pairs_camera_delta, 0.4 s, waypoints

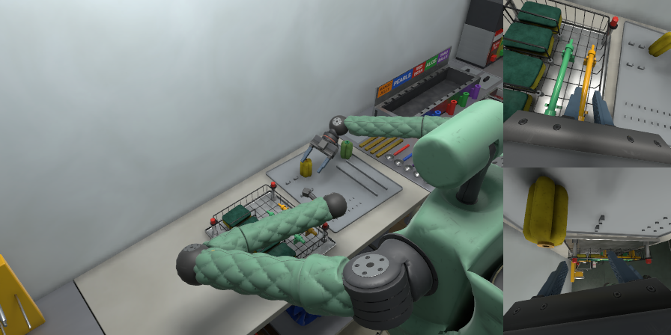R 254 -11 1904, -58 81 -4, 76 53 -38, 74. L 200 183 1676, -35 27 90, 78 -44 44, 22. Base. Camera 2171, -6 -75 -66

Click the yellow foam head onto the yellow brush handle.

R: position x=+36 y=-50 z=+80 rotation rx=-16.5 ry=+13.1 rz=+16.4 | L: position x=-1 y=+0 z=+0 rotation rx=-0.1 ry=+0.0 rz=+0.0 | base forward=+0 left=+0 turn_left=+0.0
